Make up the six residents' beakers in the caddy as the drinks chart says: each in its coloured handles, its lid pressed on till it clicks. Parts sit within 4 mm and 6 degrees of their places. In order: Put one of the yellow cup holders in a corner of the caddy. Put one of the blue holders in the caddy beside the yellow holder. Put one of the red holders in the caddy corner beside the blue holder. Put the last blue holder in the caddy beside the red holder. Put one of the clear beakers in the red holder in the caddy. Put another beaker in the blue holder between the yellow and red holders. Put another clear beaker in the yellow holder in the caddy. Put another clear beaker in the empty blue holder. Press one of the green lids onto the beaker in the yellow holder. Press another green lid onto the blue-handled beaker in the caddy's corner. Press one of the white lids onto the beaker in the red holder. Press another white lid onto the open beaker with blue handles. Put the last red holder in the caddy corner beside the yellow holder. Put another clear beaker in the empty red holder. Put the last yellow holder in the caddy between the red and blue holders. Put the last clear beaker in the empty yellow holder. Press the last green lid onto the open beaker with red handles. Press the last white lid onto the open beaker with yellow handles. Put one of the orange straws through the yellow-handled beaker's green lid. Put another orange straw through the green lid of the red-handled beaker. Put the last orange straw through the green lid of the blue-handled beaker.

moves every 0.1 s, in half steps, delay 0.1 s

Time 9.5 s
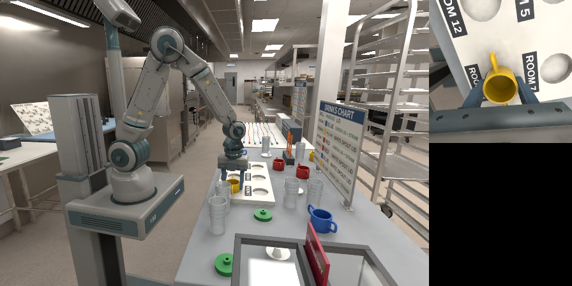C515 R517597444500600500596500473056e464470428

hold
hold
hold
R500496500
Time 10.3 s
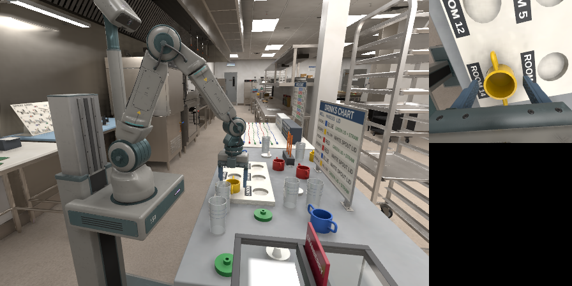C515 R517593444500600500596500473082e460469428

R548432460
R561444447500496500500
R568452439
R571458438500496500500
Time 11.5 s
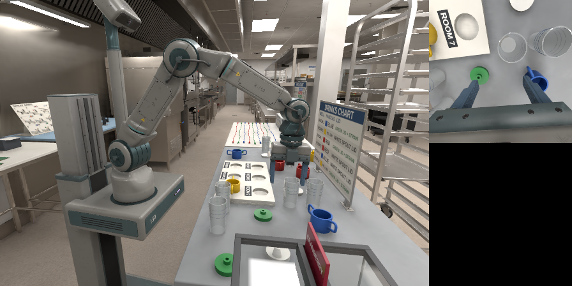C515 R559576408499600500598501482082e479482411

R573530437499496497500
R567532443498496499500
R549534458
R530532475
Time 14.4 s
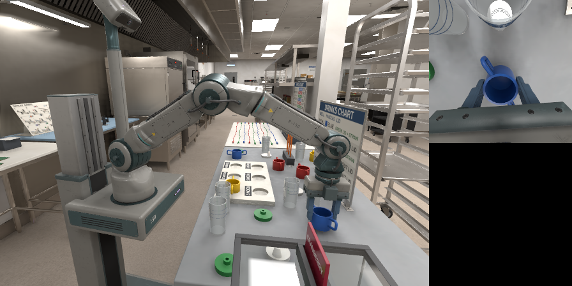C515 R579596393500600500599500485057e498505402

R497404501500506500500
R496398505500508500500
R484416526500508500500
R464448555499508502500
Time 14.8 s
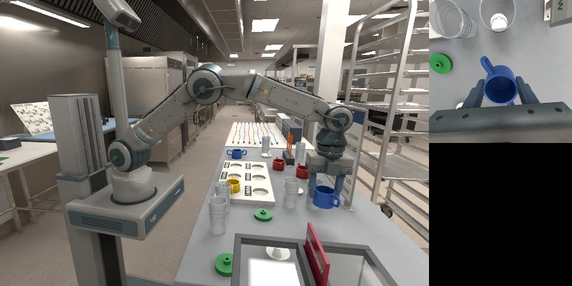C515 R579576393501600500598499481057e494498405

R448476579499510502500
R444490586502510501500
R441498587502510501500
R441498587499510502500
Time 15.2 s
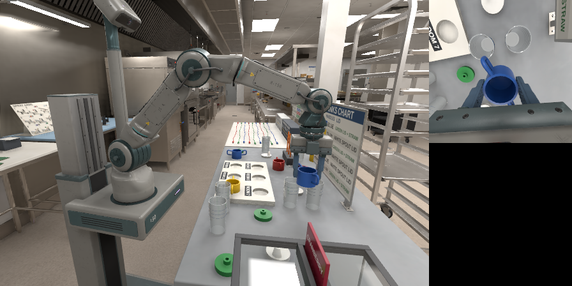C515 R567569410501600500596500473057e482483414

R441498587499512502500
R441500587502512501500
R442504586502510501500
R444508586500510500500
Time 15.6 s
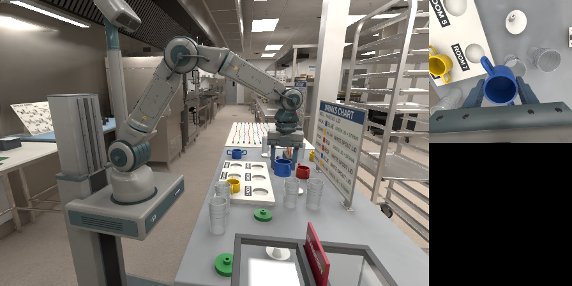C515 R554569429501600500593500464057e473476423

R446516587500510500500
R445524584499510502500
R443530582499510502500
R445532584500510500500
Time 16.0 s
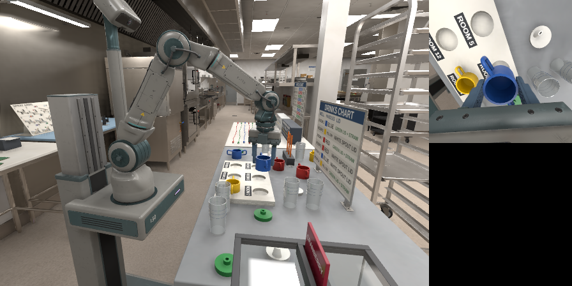C515 R542573448500600500590500457057e467472430

R445532584502510501500
R445532582502508501500
R447534579500508500500
R447536577500506500500
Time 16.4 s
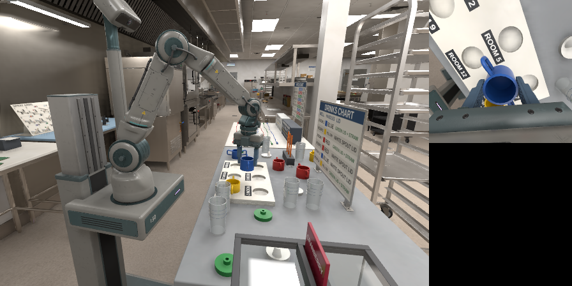C515 R532580464500600500588500452057e466471435

R459538562500504500500
R474540537
R487532519
hold
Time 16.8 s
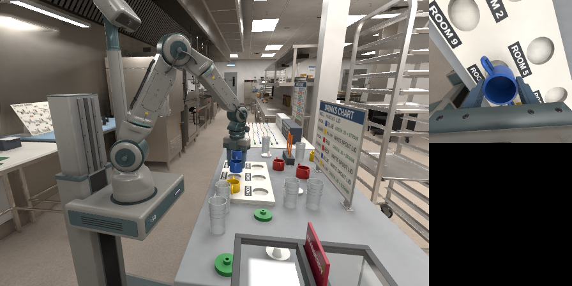C515 R522589478500600500586500449057e468473441

R500502500
hold
hold
R499508502
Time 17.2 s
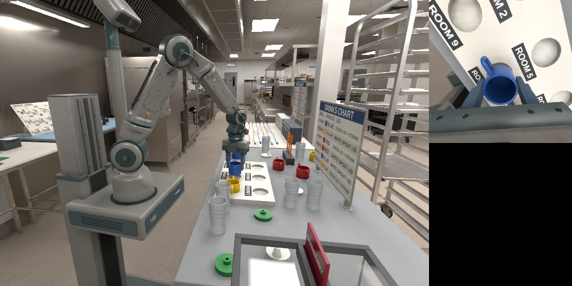C515 R522590478501600500586500449057e468473441

R497516501
R497518501
R500516500
R500514500500502500500
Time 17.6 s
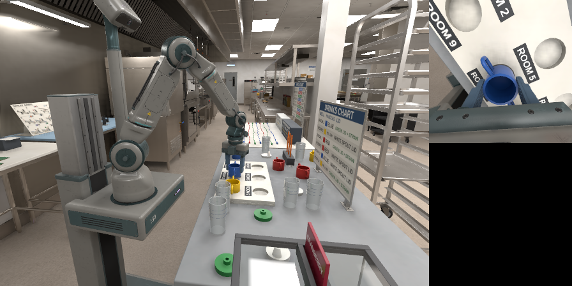C515 R522594478501600500586500449057e470474442

R500514500
R498512499
R500510500
R500506500
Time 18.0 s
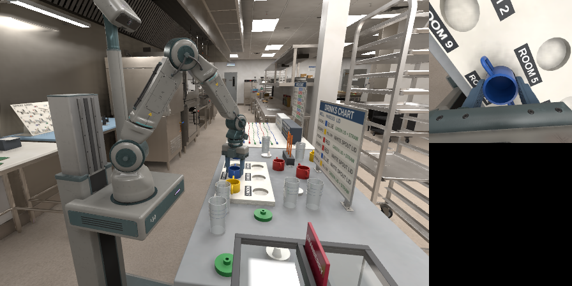C515 R522596478500600500585500448057e472475443

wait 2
R501500498
hold
R500500500
R500500500500500500525
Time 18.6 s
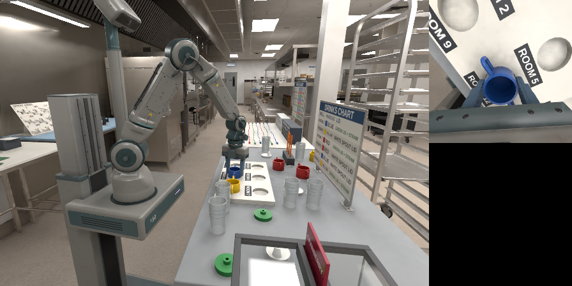C515 R522597478500600500585500448057e472475443

hold
hold
hold
R498496499
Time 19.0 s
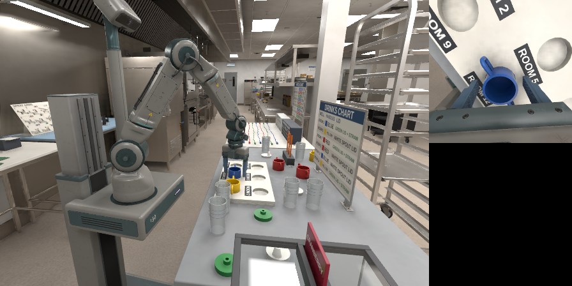C515 R522597478500600500585500448082e472475443

R500480500
R505460504
R525446513500498500500
R548446526500496500500
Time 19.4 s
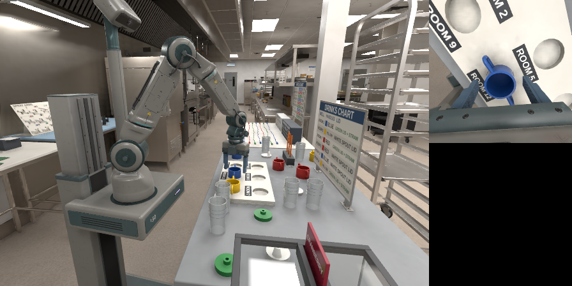C515 R523591479500600500585500448082e470474442

R571466538500494500500
R586486545500492500500
R593498548500492500500
R593498548500492500500
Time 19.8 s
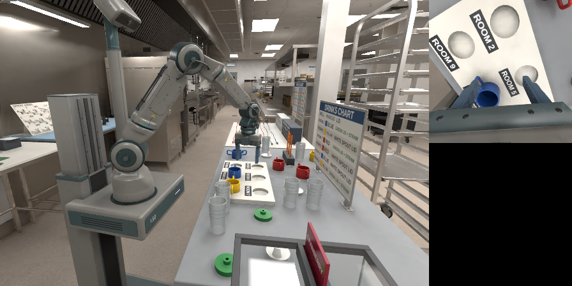C515 R542584489500600500588500453082e480481446

R591498547500490500500
R591498547502490501500
R591498547503490499500
R591498547501492498500
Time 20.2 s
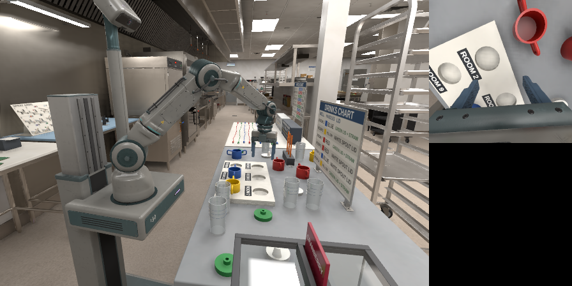C515 R562584499499600500592501460082e494495452

R590500547501492498500
R584506545501494498500
R565516532501496498500
R541522521
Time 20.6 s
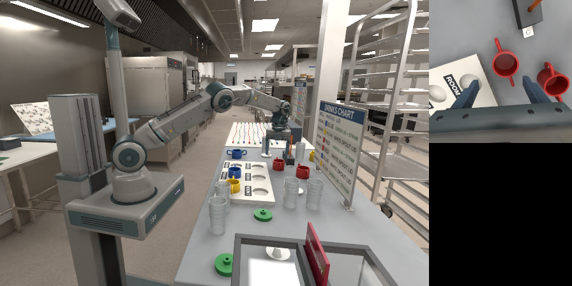C515 R579585509499600500593501464082e505516462

R520514509
R508504503
hold
hold
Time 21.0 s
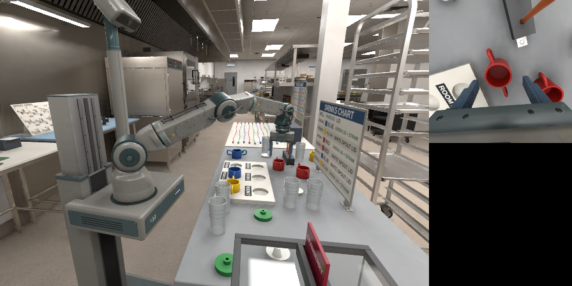C515 R582587510500600500593500464082e507521464

R496512505500500500495
R495526509
R495538507
R499542502
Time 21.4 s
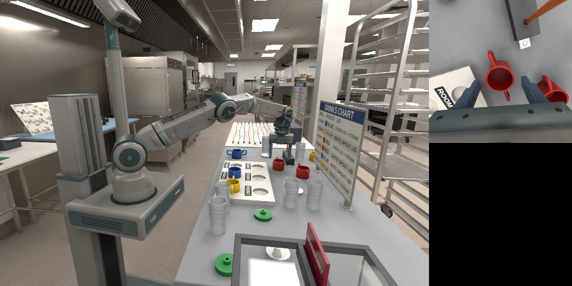C515 R581591511500600500593500464077e507521465

R500534500
R500526500
R500516500
R500508500
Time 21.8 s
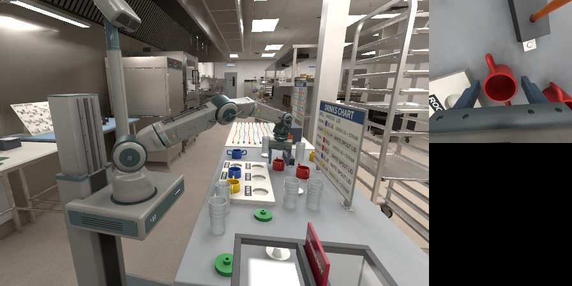C515 R581598511500600500593500464077e508523465

R498502499
hold
hold
hold
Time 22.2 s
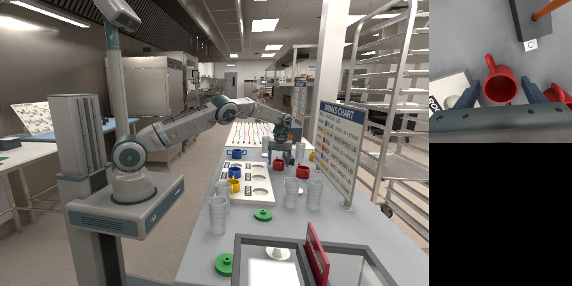C515 R581598511500600500593500464077e508523465

R500500500500500500478
hold
hold
R500500500500500500497
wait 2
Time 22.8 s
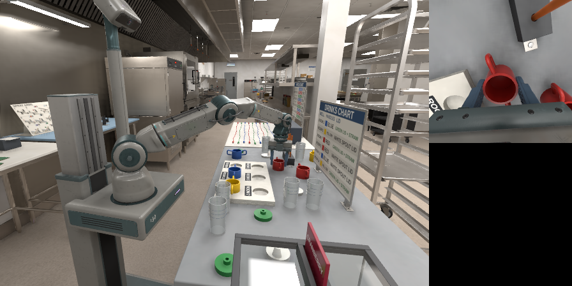C515 R581598511500600500593500464056e508524465

R498496499
R494480500
R484460498
R464440500
R447428500
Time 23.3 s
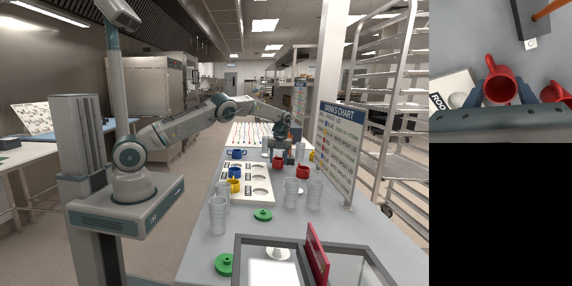C515 R579594511500600500593500464056e506520464

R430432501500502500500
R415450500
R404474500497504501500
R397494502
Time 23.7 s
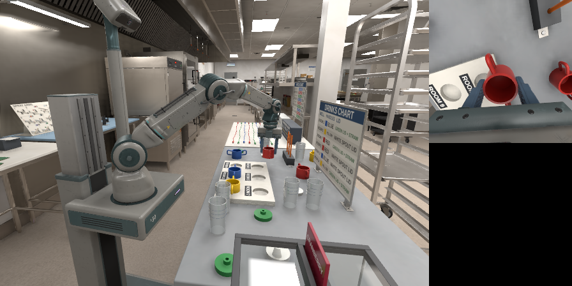C515 R562580511501600500593500463056e493496459

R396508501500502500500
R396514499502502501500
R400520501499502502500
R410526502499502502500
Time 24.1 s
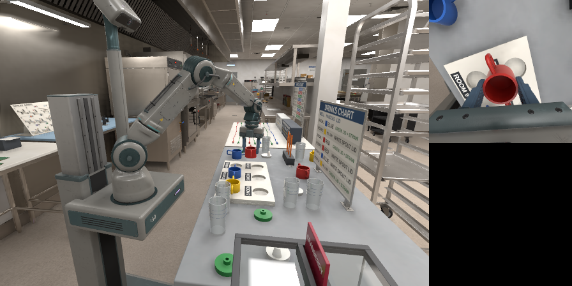C515 R539583511501600500592500461056e481484456

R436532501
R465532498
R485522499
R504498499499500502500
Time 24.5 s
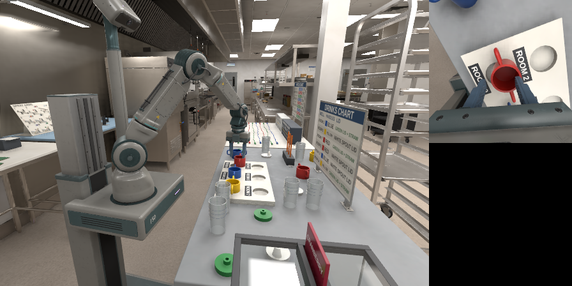C515 R528588511501600500592499460054e478482457

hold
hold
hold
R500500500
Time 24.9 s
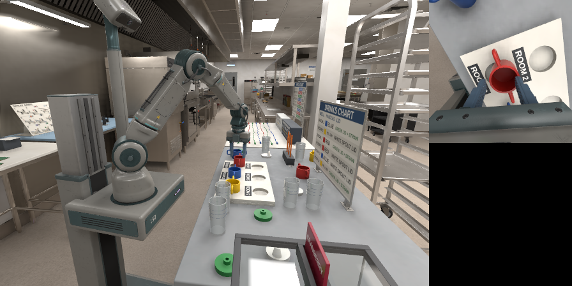C515 R528587511501600500592499460053e478482457

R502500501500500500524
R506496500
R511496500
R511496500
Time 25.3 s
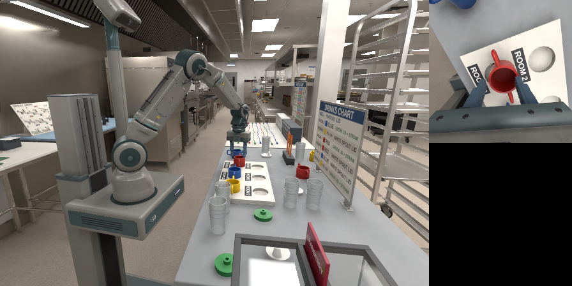C515 R529587511501600500592499460053e478482457

R509502499
R504512499
R502522501
R500528500
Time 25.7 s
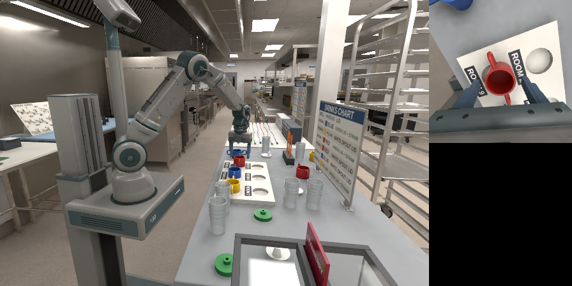C515 R531589511500600500592500460077e480483457

R500528500
R498520499
R498512499
hold
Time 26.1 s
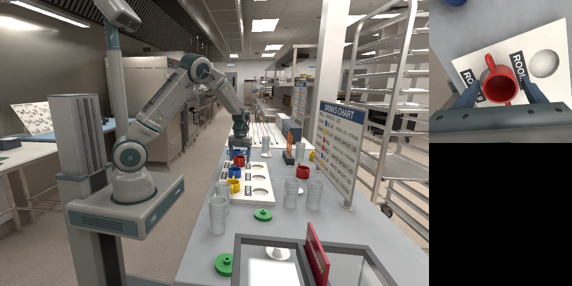C515 R531594511500600500592500460077e482485458

hold
hold
R500498500500500500477
hold
hold
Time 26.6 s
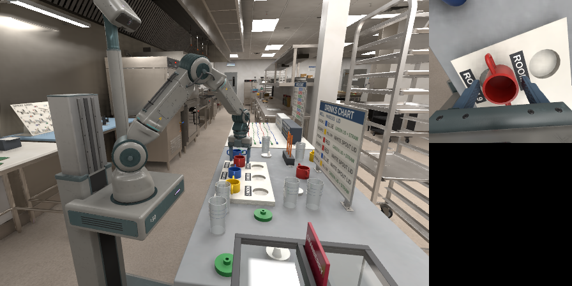C515 R531594511500600500592500460060e482485458

hold
R500500500500500500497
hold
R500498500
R501490498
R496482499
R484482498
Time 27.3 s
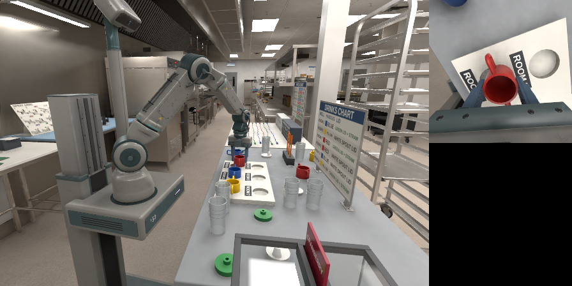C515 R531593511500600500592500460056e481484458

R477486500
R481492500
R489498500
R496500501
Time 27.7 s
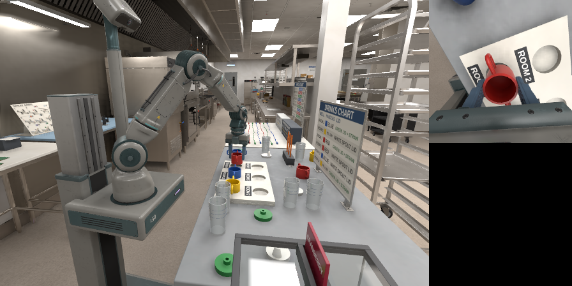C515 R527590511501600500592499460056e478482457

hold
hold
hold
R500508500
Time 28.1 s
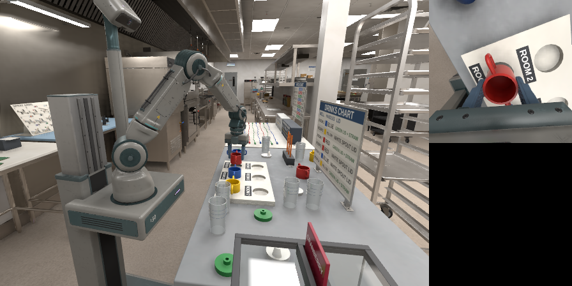C515 R527590511500600500592500460056e478482457

R500514500
R500518500
R501516498
R501516498
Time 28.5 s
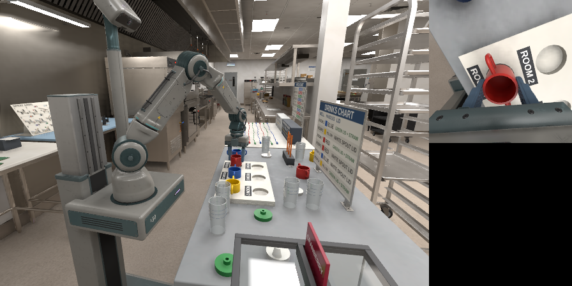C515 R527593511500600500592500460056e479483458

R500514500
R500512500
R500510500
hold
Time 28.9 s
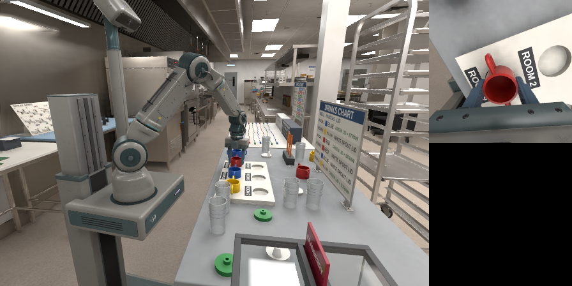C515 R527596511500600500592500460056e481485459

R498502499500498500500
hold
R501500498
hold
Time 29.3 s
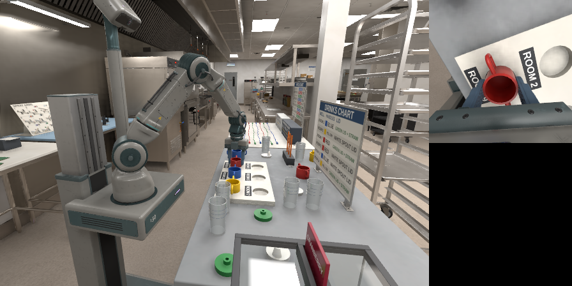C515 R527597511500600500592500461056e481485459

R500500500
R500500500500500500526
hold
hold
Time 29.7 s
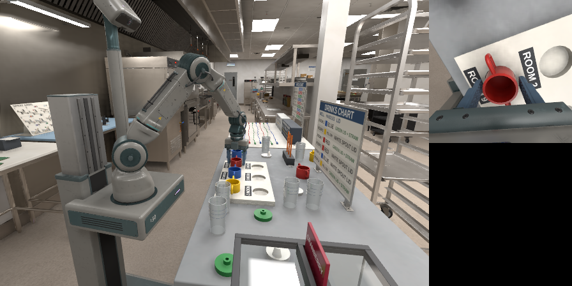C515 R527597511500600500592500461081e481485459

hold
R500496500
R499478502
R500456506500504500500
R503444533500518500500
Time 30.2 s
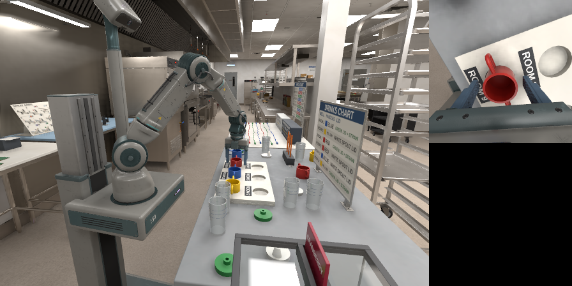C515 R527595511500600500592500461082e480484458

R508446562500534500500
R513468583500554500500
R514486592500570500500
R513496594500576500500
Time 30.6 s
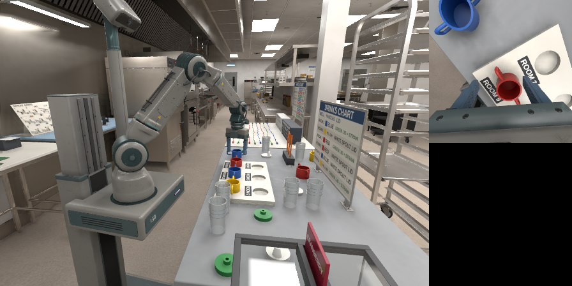C515 R529584526500600500575500434082e478487468

R512498591500578500500
R512498591500576500500
R512502591500568500500
R509514575500546500500
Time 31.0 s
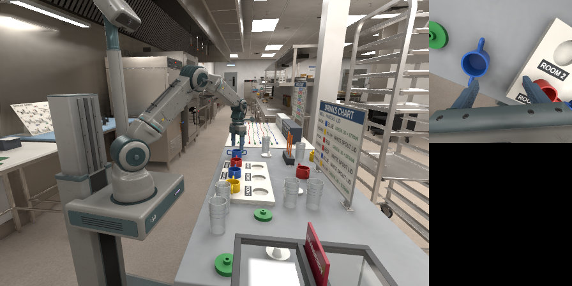C515 R531584544500600500533500406082e479495480

R507522551500524500500
R505514523503510499500
hold
hold
